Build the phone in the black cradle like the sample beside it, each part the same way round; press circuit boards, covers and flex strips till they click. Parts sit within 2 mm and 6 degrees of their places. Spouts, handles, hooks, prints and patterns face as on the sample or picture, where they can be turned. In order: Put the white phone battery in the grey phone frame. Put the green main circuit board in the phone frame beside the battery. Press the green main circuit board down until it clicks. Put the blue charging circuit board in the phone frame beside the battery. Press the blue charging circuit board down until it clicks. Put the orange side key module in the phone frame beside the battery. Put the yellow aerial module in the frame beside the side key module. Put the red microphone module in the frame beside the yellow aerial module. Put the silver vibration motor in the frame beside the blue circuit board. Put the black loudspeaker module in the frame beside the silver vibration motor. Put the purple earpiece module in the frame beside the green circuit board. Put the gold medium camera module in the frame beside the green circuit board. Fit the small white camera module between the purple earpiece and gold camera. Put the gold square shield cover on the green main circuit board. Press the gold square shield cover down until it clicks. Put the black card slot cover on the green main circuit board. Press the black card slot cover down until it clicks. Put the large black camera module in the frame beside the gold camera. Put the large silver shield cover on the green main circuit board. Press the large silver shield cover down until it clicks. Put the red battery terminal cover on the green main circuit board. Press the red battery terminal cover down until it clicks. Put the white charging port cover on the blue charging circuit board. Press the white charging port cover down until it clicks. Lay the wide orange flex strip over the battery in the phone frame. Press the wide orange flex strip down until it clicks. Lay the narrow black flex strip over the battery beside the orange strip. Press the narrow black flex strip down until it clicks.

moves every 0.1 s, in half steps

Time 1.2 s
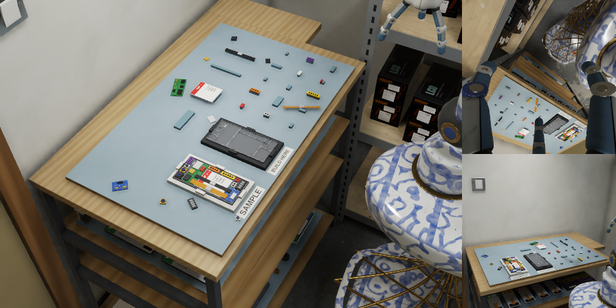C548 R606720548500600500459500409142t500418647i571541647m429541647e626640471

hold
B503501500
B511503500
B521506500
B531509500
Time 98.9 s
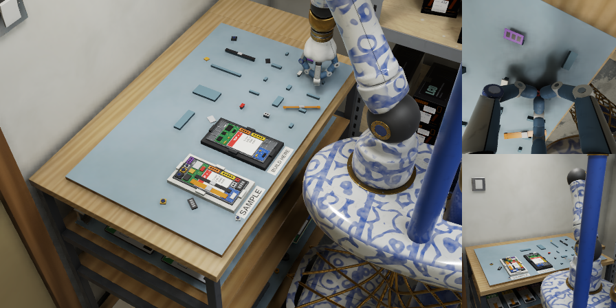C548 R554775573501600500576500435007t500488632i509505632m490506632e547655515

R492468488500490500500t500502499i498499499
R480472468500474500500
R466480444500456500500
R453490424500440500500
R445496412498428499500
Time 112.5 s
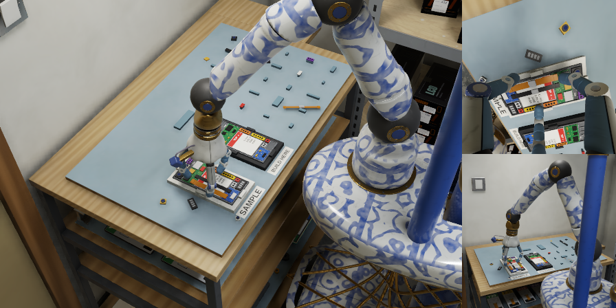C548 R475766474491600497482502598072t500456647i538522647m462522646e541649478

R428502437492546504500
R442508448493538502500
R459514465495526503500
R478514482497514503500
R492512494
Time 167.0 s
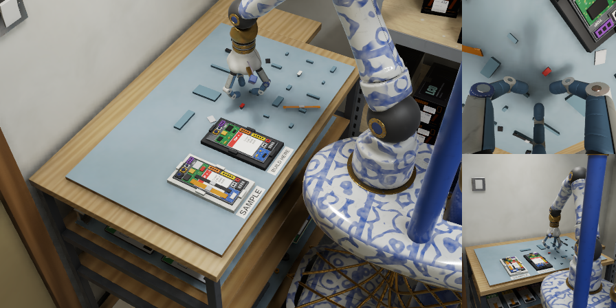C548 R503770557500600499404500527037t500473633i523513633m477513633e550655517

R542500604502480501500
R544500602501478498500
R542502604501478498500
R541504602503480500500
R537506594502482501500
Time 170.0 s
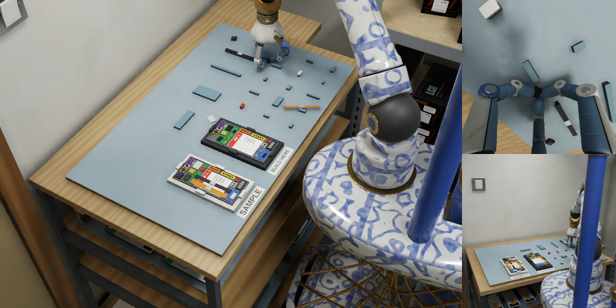C548 R519778596500600500400500500015t500483632i513507632m487507632e556670539

R500482500
R497472495
R493466487500502500500
R485470462500508500500
R475478439498512499500
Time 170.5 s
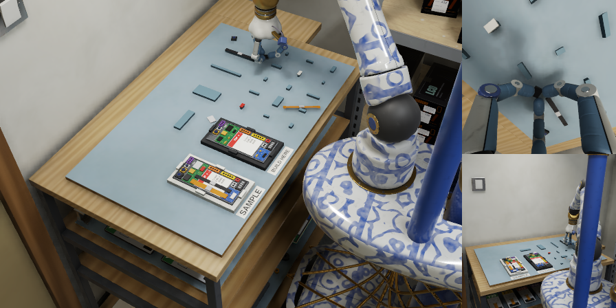C548 R517771591500600500400500504015t500483632i513507632m487507632e556665535

R464488414498516499500
R456496398500520500500
R453500390500522500500
R453500390498522499500t500502499e483472451
R453500390498520499500
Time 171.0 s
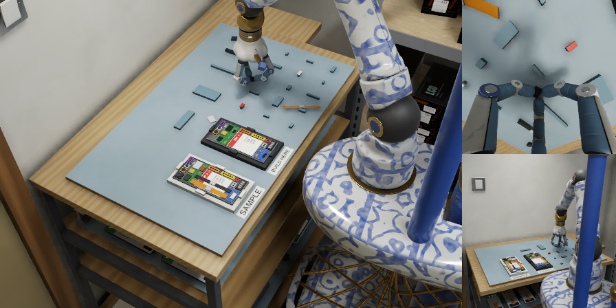C548 R505770565500600500402500522015t500484632i513507632m487507632e551657522

R453500390500520500500
R453500390500520500500
R453498390497522500500
R453500390497522500500
R454500391500520500500
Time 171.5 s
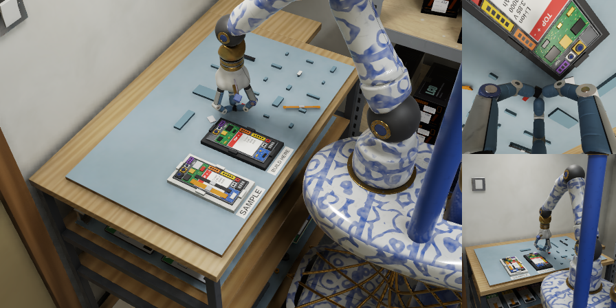C548 R493770536500600501408500540015t500484632i513507632m487508632e546652508

R455500394500520500500
R457498401499520502500
R466500421497516500500
R476502444498510499500
R487504472500506500500
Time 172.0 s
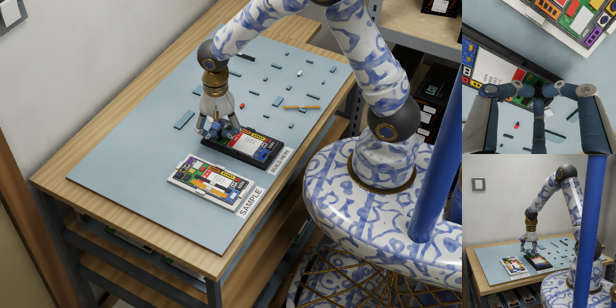C548 R484770515501600501415500552015t500484632i513507632m487508632e541652498

R494502488
R500500497499500502500
hold
hold
R500502500
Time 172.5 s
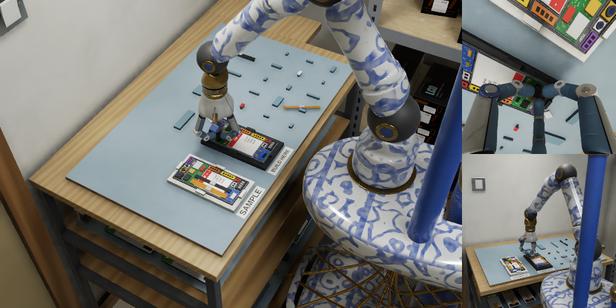C548 R484770514500600500415500552015t500484632i513507632m487508632e541652498

R500504500
R502506501
R502508501
R502508501
hold
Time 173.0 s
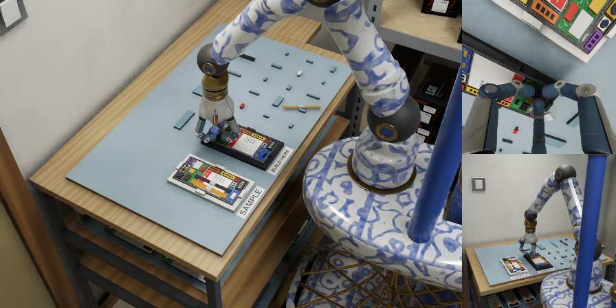C548 R484772515500600500415500552015t500484632i513507632m487508632e540652498

R500502500
hold
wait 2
Rt500501500i499500500m501500500
Rt500501500i499500500m501500500
Rt500499500i501500500m499500500
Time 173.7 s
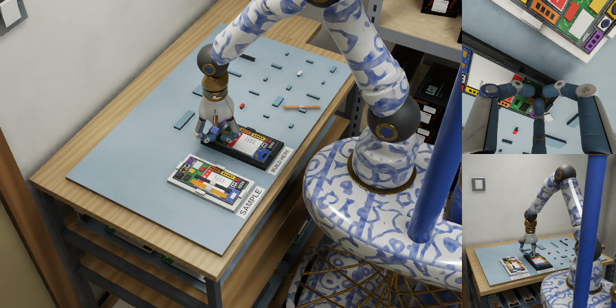C548 R484772515500600500415500552015t500484633i513507633m487508633e540652498

Rt500497500i502501500m498501500
hold
Rt500499500i502501500
hold
R500498500i501501500
R503498500
hold
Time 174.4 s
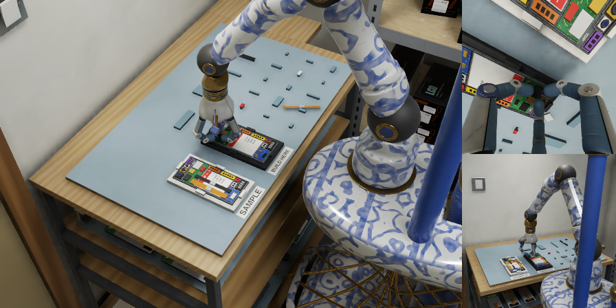C548 R484772515500600500415500552020t500482633i515509633m485509633e540652498

R503498500
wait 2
Rm499500500
hold
Rt500505500i496497500m504498500
R501502498
Rt500505500i496497500m505498500
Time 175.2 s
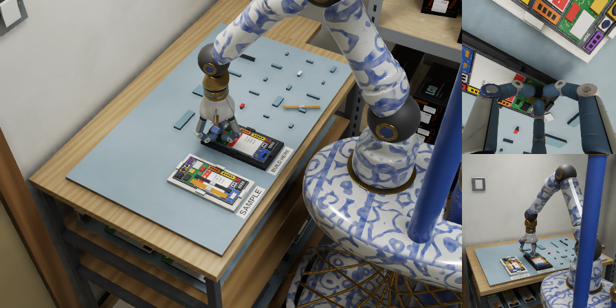C548 R484772514500600500415500552014t500485633i513507633m487507633e540652498

Rt500504500i495498500m505497500
Rt500504500i495498500m504497500
Rt500504500i495498500m505497500
Rt500505500i495497500m505497500
Rt500505500i496497500m504498500
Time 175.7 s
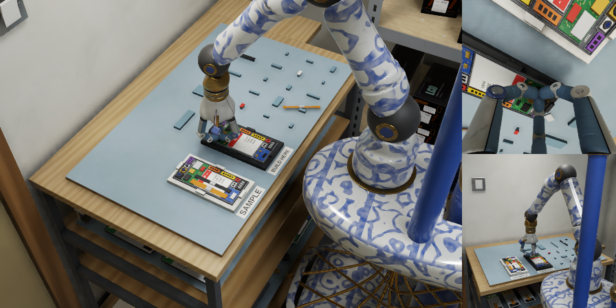C548 R484772514500600500415500552000t500492633i507504633m493504633e540652498

Rt500501499i498499498m502499498
Rt500503497i495497496m505497496
R500502500
R500502500t500503498i495497497
R500504500
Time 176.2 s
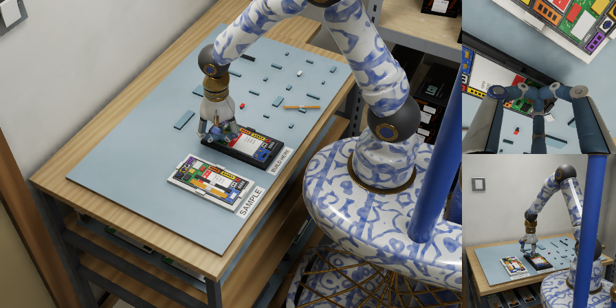C548 R484772514500600500415500552000t500492633i506504633m493503633e540652498

R500508500
R500514500
R500520500t500503499
R502526501t500505497i492496495m508496495
R501530498t500508496i489494493m512495493
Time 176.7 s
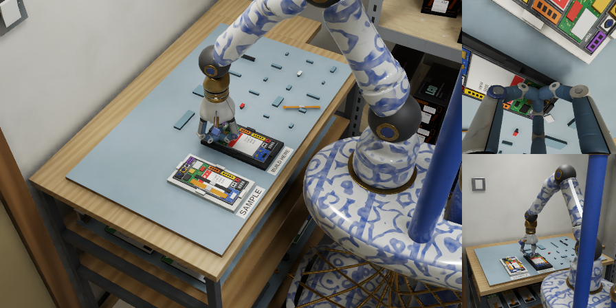C548 R484773514499600501415499552000t500493631i507503631m493502631e539652498

R501532498
hold
hold
R503522500t500505498i491496495m510496495
R503514500t500499500i498500498m503500498
R503502500t500491502i506504501m495505501
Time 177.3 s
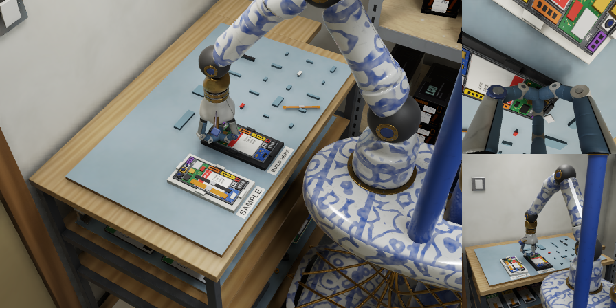C548 R484773514499600501415499552000t500492630i507503631m493503631e540652498

R501492498t500489502i509506502m492507502
R500482500i510506502m490507502
R500476500i505504501m494504501
R500476500i502501500m498501500
R500480500
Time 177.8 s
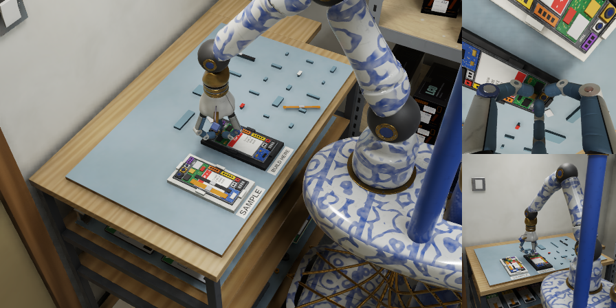C548 R484769514500600500415499552021t500482633i516509633m484509633e542651497

R500488500
hold
hold
hold
B501496500
B505487500
